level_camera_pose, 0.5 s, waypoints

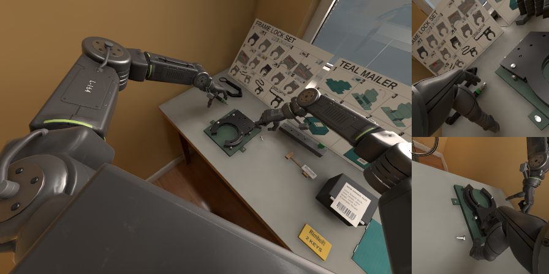R 254 537 380, -2 100 -1, -97 -2 22, 14, tips 14 21 90, 14 58 91, 5 37 62, -8 34 55, -18 33 50. L 55 525 539, 0 100 0, -83 0 -56, 81, tips 13 11 103, 20 -89 104, 6 -90 105, -9 -33 55, -18 -33 50. Base. Camera 1367, 0 84 54, 100 0 0
R563634345498600499403498522014t500500500i500500500m500500500r500500500l500500500 L514631385500600500417500444081t500500500i500500500m500500500r500500500l500500500 B500500500

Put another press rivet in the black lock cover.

R563640345494597522402499480015m499500500r500500501 Lt499500500m500500499
